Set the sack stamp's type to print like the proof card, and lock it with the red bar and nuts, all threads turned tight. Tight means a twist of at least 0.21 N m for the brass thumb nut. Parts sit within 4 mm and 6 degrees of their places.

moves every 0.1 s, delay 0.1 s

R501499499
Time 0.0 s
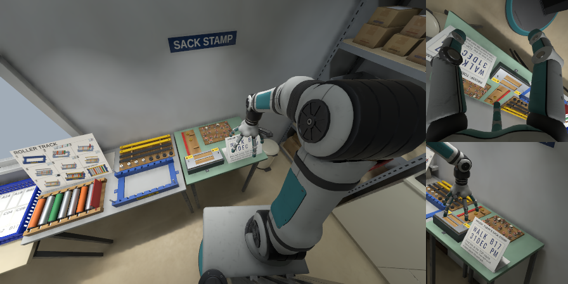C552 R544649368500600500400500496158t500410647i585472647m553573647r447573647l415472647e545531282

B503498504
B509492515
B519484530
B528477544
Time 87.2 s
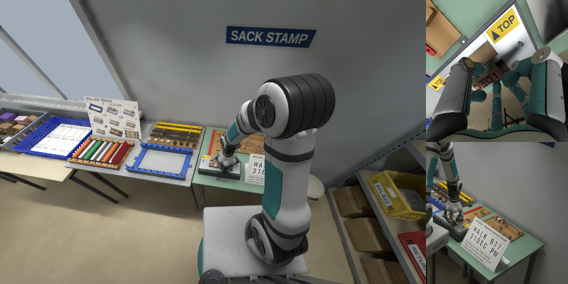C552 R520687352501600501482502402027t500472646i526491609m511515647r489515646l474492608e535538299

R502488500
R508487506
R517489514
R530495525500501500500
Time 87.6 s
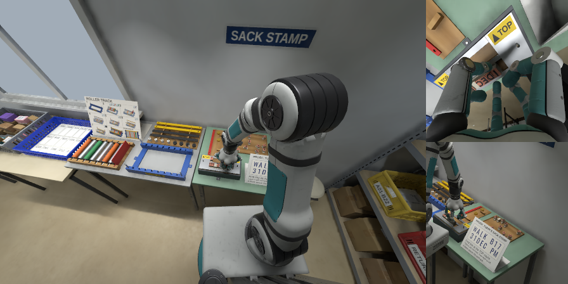C552 R521683353501600502482502402027t500472646i526491609m511515647r489515646l474492608e536536296

R541501534500504500500
R546505539498510500500
R548508540497516500500
R549510538496522499500
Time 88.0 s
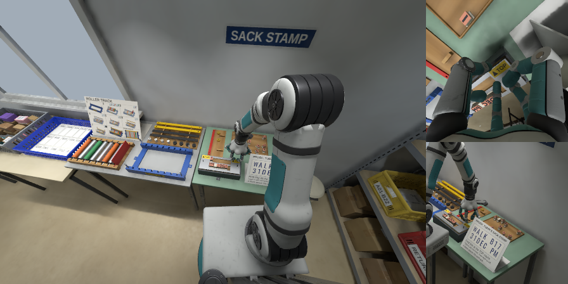C552 R539683369500600499472499404027t500472646i526491609m511515647r489515646l474492608e542540304

R550510536496526498500
R550511535496528498500
R551512534496528497500
R552513533495528497500
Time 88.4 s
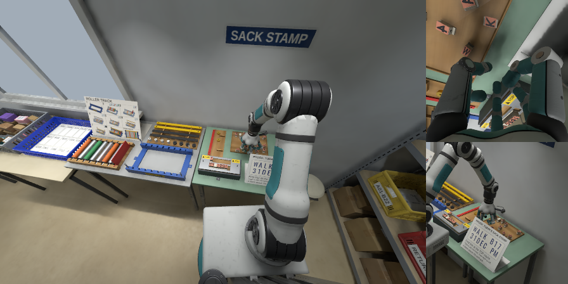C552 R560688384500600492438494422027t500472646i526491609m511515647r489515646l474492608e551550318

R551513532495528496500
R551513531496526496500
R548513529497523496500
R540511523498517497500
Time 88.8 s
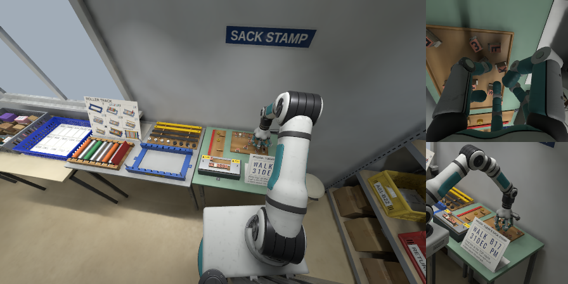C552 R582694398500599484412493453027t500472646i526491609m511515647r489515646l474492608e561565330

R529507516499510497500
R515503508500504498500
R504500502500501499500
hold
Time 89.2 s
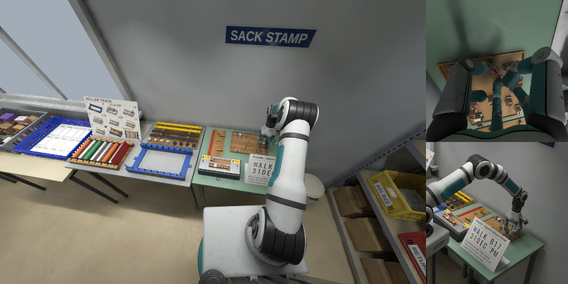C552 R592697404501598482406495465027t500472646i526491609m511515646r489515646l474492608e568576335

hold
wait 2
R499499499
hold
R499499499
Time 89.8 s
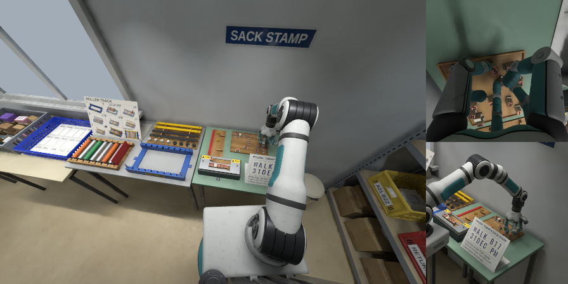C552 R592697404501598482406495465027t500472646i526491609m511515647r489515646l474492608e568576335

hold
hold
hold
R500507499
R499513499
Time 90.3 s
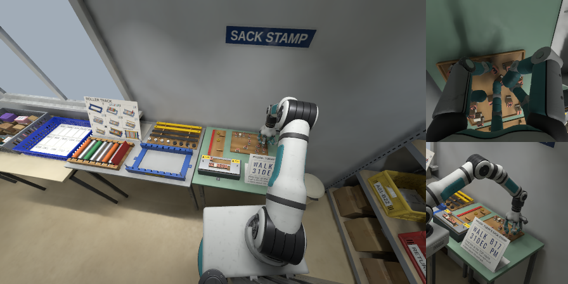C552 R592697404501598482406495465027t500472646i526491609m511515647r489515646l474492608e567576335

R499514499
R500510499
R500505498
hold
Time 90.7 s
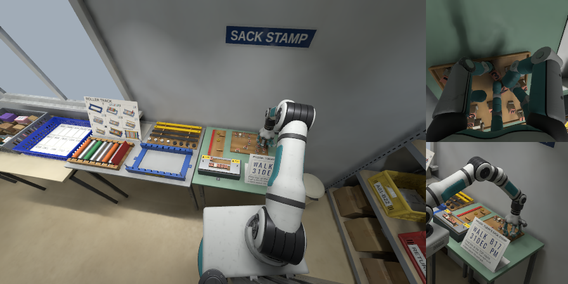C552 R591703404501598482406495465027t500472646i526491609m511515646r489515646l474492608e568579337

R500499499
hold
Rt500506500m496495500r504495500
hold
Rm497496500r503496500
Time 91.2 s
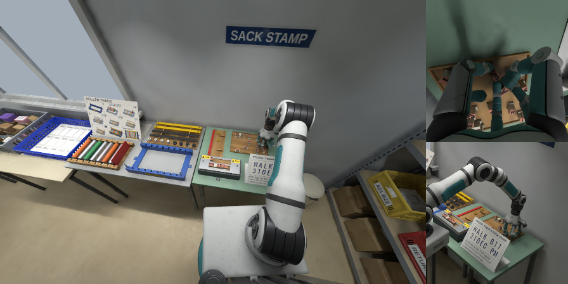C552 R591703404501598482406495465022t500475647i526491609m509513647r491513647l474492608e568580337

Rt500503500m498497499r502497500
Rt500504499m497496499r503496499
Rt500505499m497494498r504494498
Rt500506498m496493497r504493497
Rt500508497m496493496r504493496
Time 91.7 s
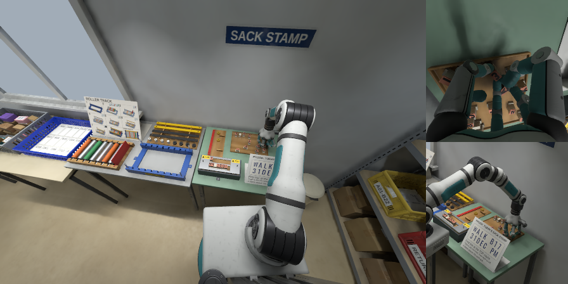C552 R591703404501598482406495465017t500476648i526491609m508510648r493510648l474492608e568580337

R500500499t500509496m495493495r504493495
Rt500510495m495494495r503494495
hold
hold
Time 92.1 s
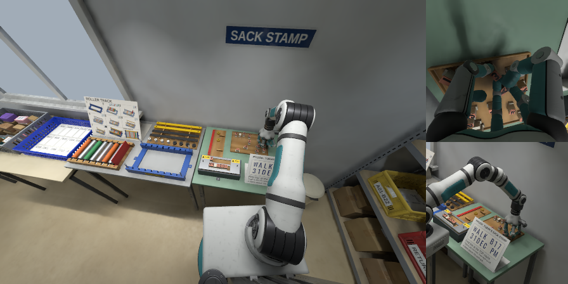C552 R591703404502598482406495465016t500477647i526491609m507510647r492510647l474492608e568580337

R496484499
R488469499501503500500
R471461499501513499500
R454465499501525498500
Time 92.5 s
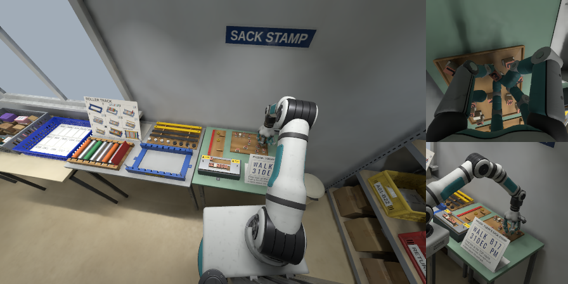C552 R589697404501598483406495467016t500477647i526491609m507510647r492511647l474492608e566575335

R442474500501535498500
R437485498501542498500
R437491489501546498500
R439492479501548498500
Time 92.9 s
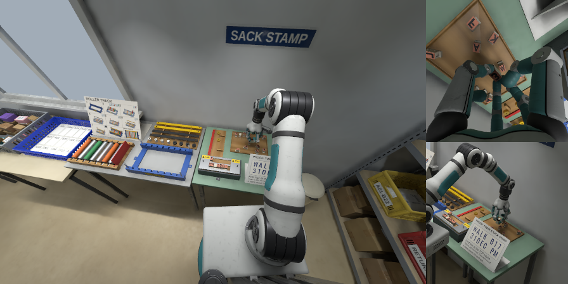C552 R562686404496599486403499523016t500477647i526491609m507510647r492511647l474492608e556565331

R445492465499549499500
R452493454498549500500
R460493446498548500500
R466493441497548500500
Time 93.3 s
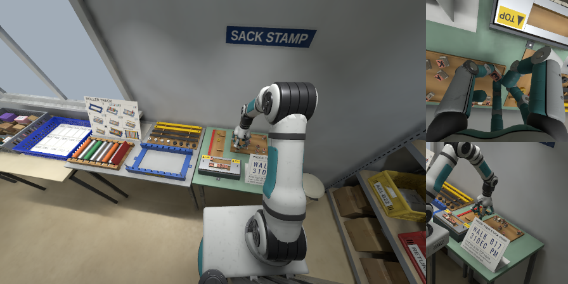C552 R540683388490599490442502581016t500477647i526491609m507510647r492511647l474492608e547553321

R472494438496547501500
R477494438495543502500
R483495446496533502500
R489496459497521501500
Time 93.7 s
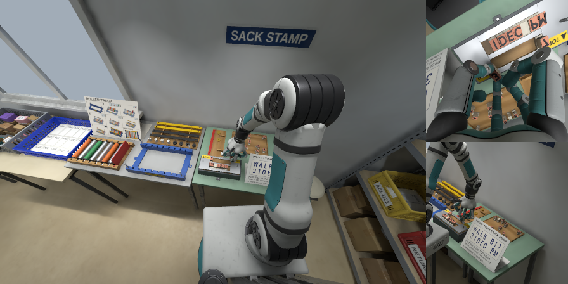C552 R528680362483598494503507600016t500477647i526491609m507510647r492510647l474492608e543540305

R495498477498510501500
R499499492
hold
hold
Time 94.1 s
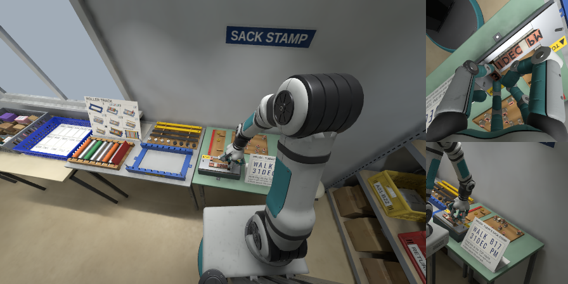C552 R525680354482598494517509598016t500477647i526491609m507510647r492510647l474492608e542536297

hold
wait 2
R502499499
hold
hold
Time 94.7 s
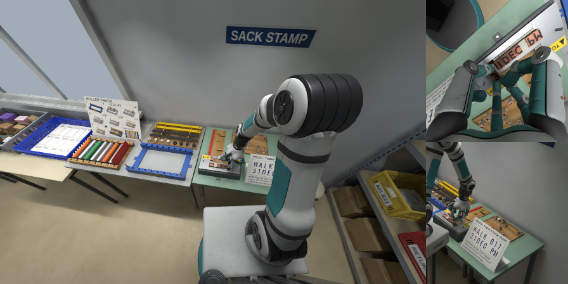C552 R525680354482598494516509598016t500477647i526491609m507510647r492510647l474492608e542537298

hold
R501505498499500500500
R500511498497500500500
R500513499
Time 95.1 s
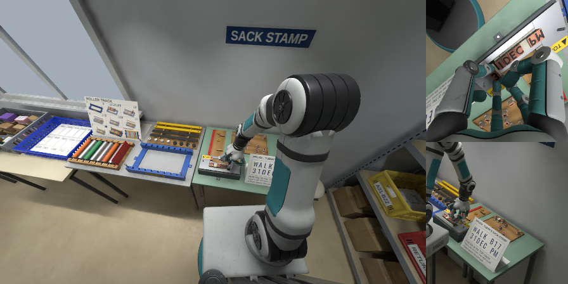C552 R525681354482598493516510598016t500477647i526491609m507510647r492510647l474492608e542537299

R499511500
R499507500
R499504499
R499502500
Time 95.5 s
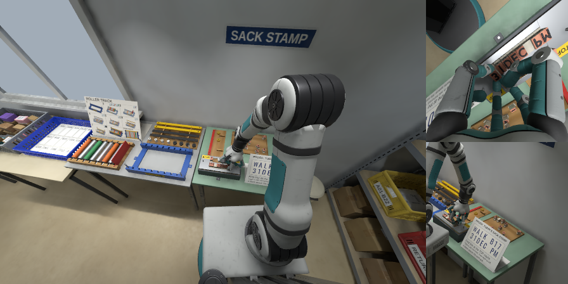C552 R525686354482598491516512598016t500477647i526491609m507510647r492510647l474492608e542540303

R500501501502500500500
R501501500505500500500
R501502497507500499500
R501502495508500499500
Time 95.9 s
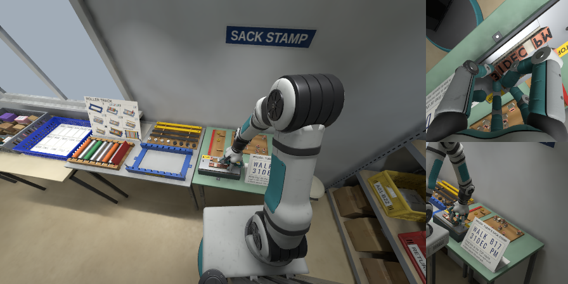C552 R524687355482598496516507598016t500477647i526491609m507510647r492510647l474492608e541540303

R501502495508500499500
R501501497506500499500
hold
hold
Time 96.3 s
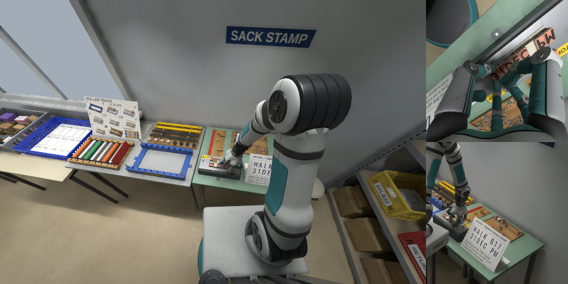C552 R524688354484599505516498599016t500477647i526491609m507510647r492510647l474492608e541538300

Rt500492500m505506500r495506500
Rt500486499m505507500r495507500
Rt500485498m505507500r495507500
Rt500495500
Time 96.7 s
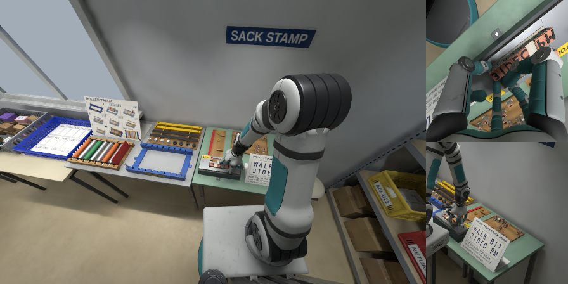C552 R524688354484599505516498599030t500467646i526491609m510515646r489515646l474492608e541538300

Rt500505501m501501500r500501500
Rt500508501
hold
Rt500503500m500499500r501499500
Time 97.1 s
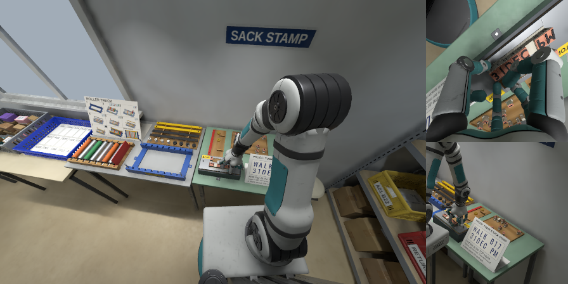C552 R524688354484599505516498599032t500470647i526491609m512517646r488517646l474492608e541538300

hold
hold
R501496499
R501493499
R501490499
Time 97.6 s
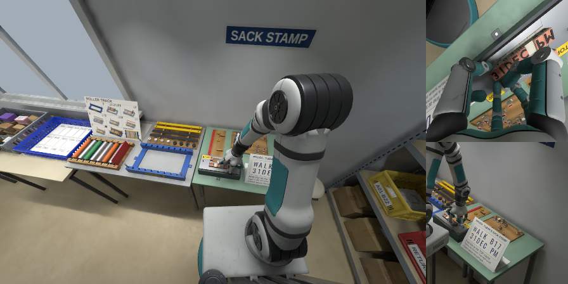C552 R524688354484599505516498599030t500472647i526491609m512516646r488516646l474492608e541538300

R502486499500499500500
R503478504500493499500
R505473512502485497500
R510480525503474495500
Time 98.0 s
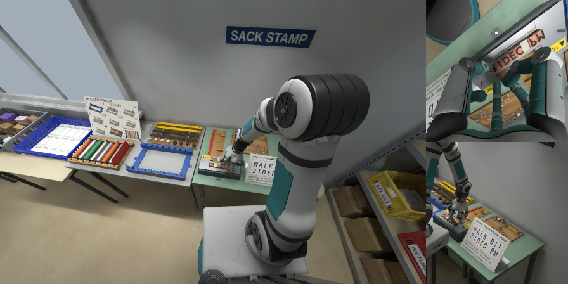C552 R525680355485599504509497600030t500472647i526491609m512516646r488516646l474492608e542535295

R514493536503463494500
R517507542503456493500
R517516542502454492500
R517522539501454492500
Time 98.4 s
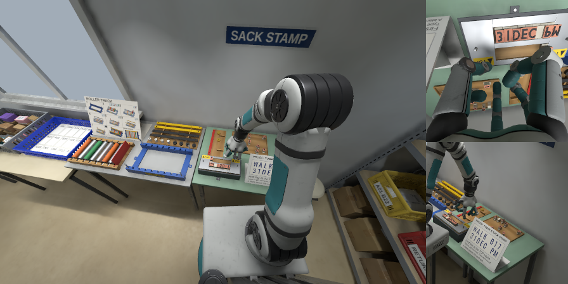C552 R531679371492600502454494589030t500472647i526491609m512516646r488516646l474492608e542538301

R518524537501454493500
R518526536500455493500
R518526534499458494500
R516524530499469496500
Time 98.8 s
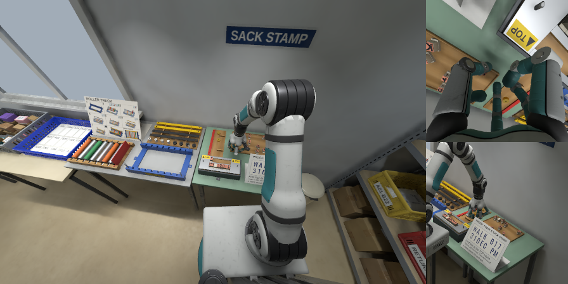C552 R538690387502600499408502540030t500472647i526491609m512516646r488516646l474492608e542549317

R513520524500481497500
R508512513500491499500
hold
R501499499501500500500
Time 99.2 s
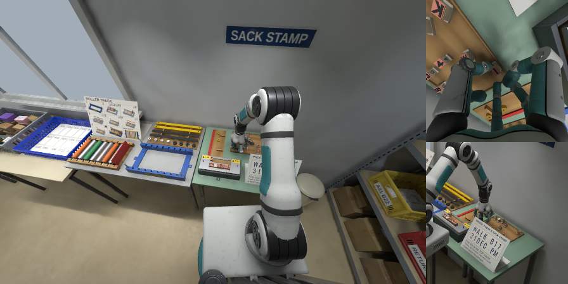C552 R543697395505600498401505516030t500472647i526491609m512516646r488516646l474492608e543559327

hold
R500500499
R500506500
R500512500
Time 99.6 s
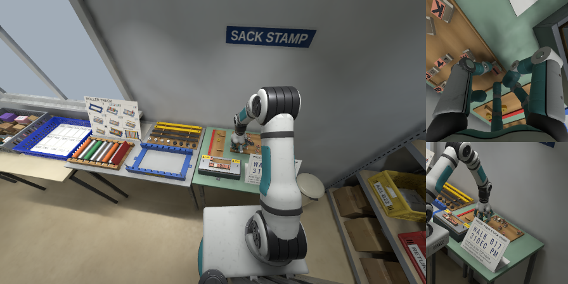C552 R543698396505600499401505516030t500472647i526491609m512516646r488516646l474492608e543559327

R500513500
R500511499
R500505499
hold
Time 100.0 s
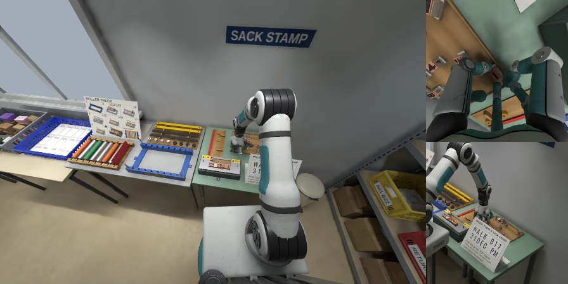C552 R543703396505600499401505516030t500472647i526491609m512516646r488516646l474492608e543562330

hold
Rt500506500m495493500r505493500
hold
hold
Rt500502500
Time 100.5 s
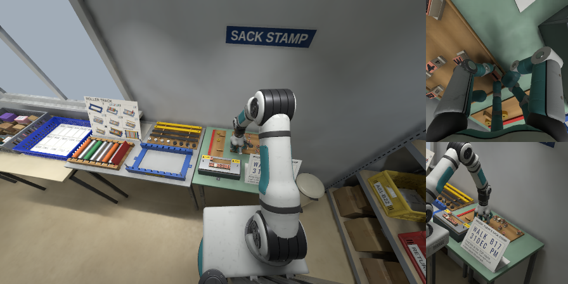C552 R542703396505600499401505516020t500476647i526491609m509512647r491512647l474492608e542563330

Rt500504499m498496499r503496499
Rt500506498m497495499r503495499
Rt500507497m497494498r504494498
R501500499t500508496m496493497r504493496
Rt500509495m496493495r504493495
Rt500511494m497494495r503495495
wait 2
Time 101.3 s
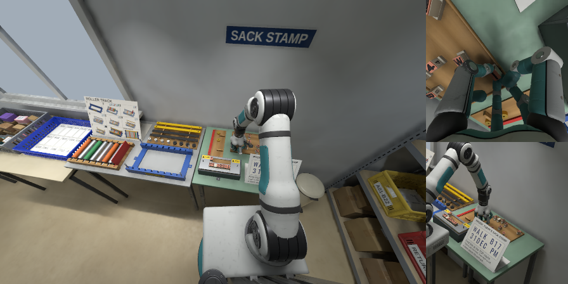C552 R542703396505600499401505516016t500476647i526491609m507510647r493510647l474492608e543563330

R496486496500507500500
R490473492499515500500
R480468485498527501500
R472472480497538501500
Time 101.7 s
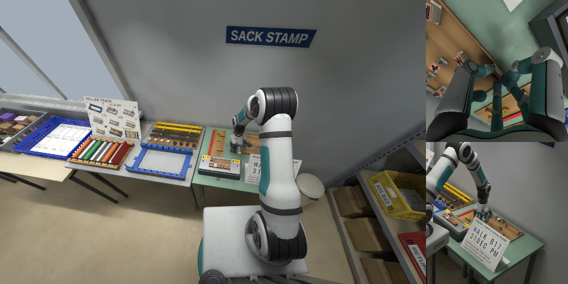C552 R540698394505600498404505526017t500477646i526491609m507511647r493511646l474492608e542559327

R466477476496544500500
R464480475496546499500
R464483474495547498500
R464485474494547498500
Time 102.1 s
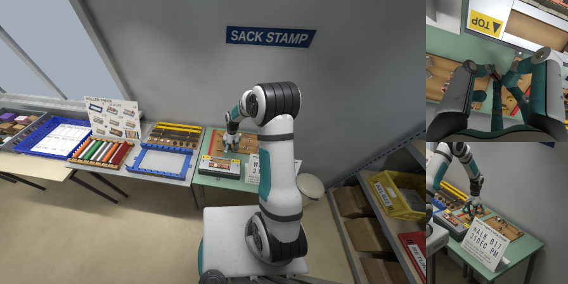C552 R528688386502600492430507571017t500477646i526491609m507511647r493511646l474492608e536552320

R463487474494546497500
R463487474495542496500
R467489477496530497500
R474491481497519499500
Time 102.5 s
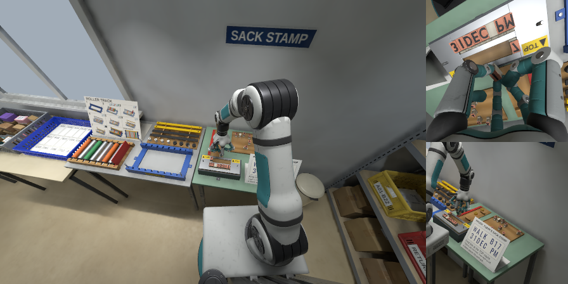C552 R512682375499599484491516598017t500477646i526491609m507511647r493511646l474492608e531548314

R486495489498509500500
R496498495499503500500
hold
hold
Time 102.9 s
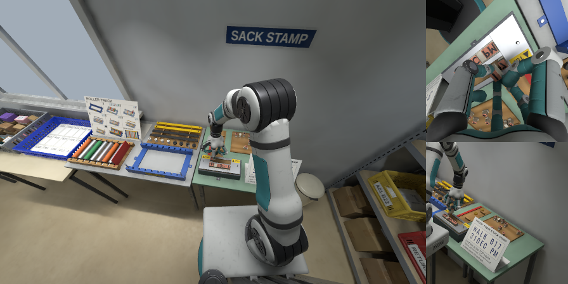C552 R503680368498598481516519597017t500477646i526491609m507511647r493511646l474492608e528547311

R501505498502500500500
R501511497503501500500
R500512497503501500500
R500510499
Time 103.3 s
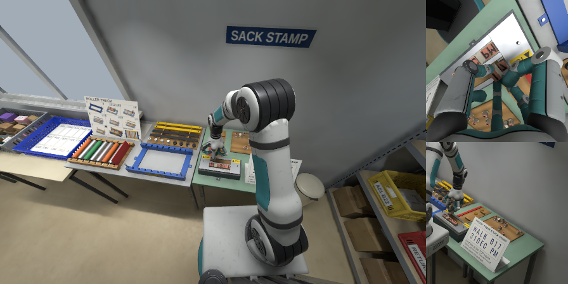C552 R503682368498599483517517597017t500477646i526491609m507511647r493511646l474492608e528547312

R500507499
R500505500
R501504500t500501501m500500501r501499501
R501504500501500500500t500502501m501501503r501499501
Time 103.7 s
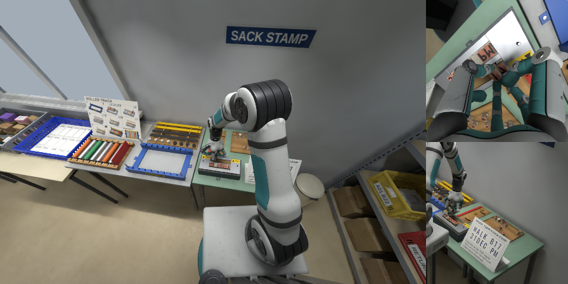C552 R502685368497599485517516597016t500477646i526491609m507510646r492510646l474492608e527548313

R500505498504500499500t500505500m500500502r502498501
R500506496506500498500t500510497m500502503r501499500
R500507494508500498500t500514493m502506504r501500499
R500508494507500499500t500517490m503508505
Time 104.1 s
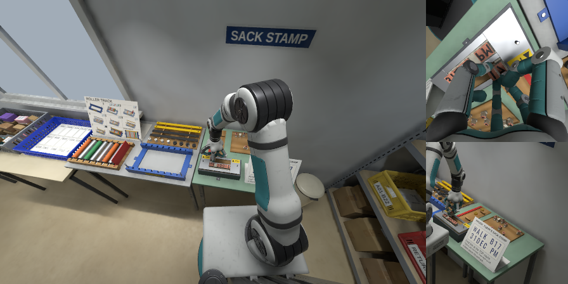C552 R502685369498599490517510598015t500473649i526491609m505506645r492509648l474492608e527547312

R501508495t500519487m505510506r501500499
R501500500500500500500t500519486m507509506
Rt500518487m508508506
Rt500514492m509502503r502494497
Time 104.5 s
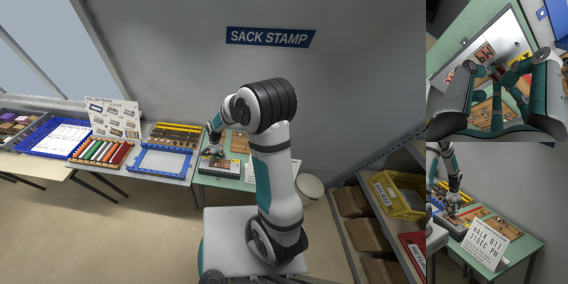C552 R502685369499600497517503598018t500481643i526491609m506515648r492514649l474492608e527545309

Rt500503502m504492498r505486493
R501497499t500494508
Rt500488509
R501497499t500483509
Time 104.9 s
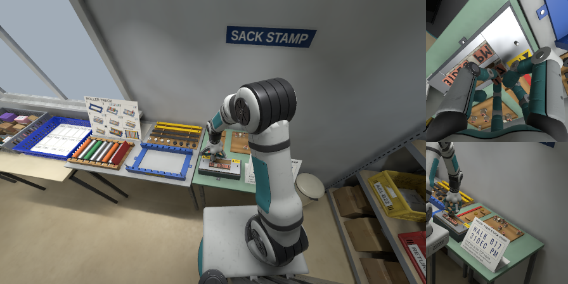C552 R502686368499600496517504598020t500484644i526491609m515512649r489516650l474492608e527545309

R501496499t500483506r505490494
R501493499t500490501r503492495
R501490499t500504497
R501487499t500512494
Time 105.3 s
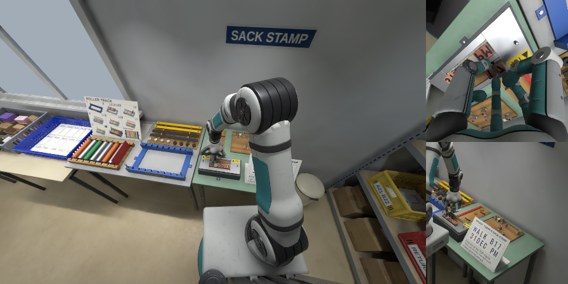C552 R502684368499600496517504598023t500465652i526491609m515510649r495503643l474492608e527545308

R501489499t500511495
hold
hold
Rt500497500m501505499r500504503
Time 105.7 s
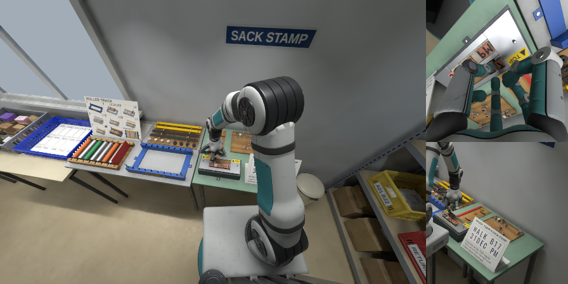C552 R502680369499600496517504598015t500476647i526491609m515510649r495502642l474492608e528543306

R501499499m498505499r495511504
Rm497504498r495511504
Rr495509503
Rm498500499
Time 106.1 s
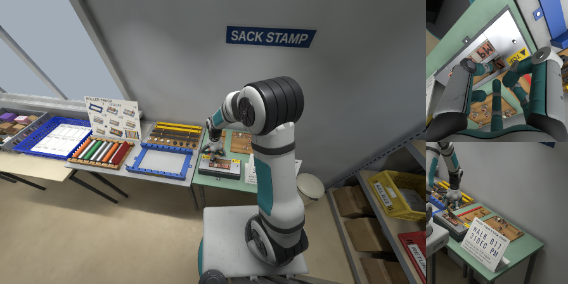C552 R502680368499600496517504598024t500474646i526491609m512515647r491511646l474492608e528543306

hold
hold
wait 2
R501500498498502495500
R502501497496504489500
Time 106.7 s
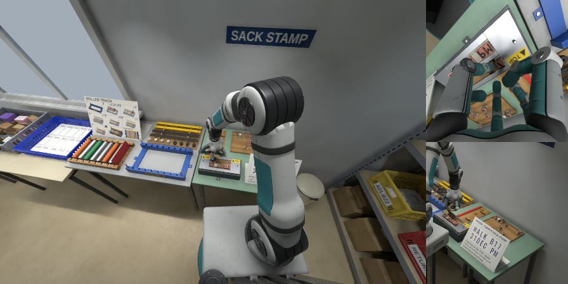C552 R502680368499600496517504598025t500474646i526491609m511515646r489514647l474492608e528543306

R502501497495505486500
R503501497495505486500
R503502496495505487500
R503502496495505488500
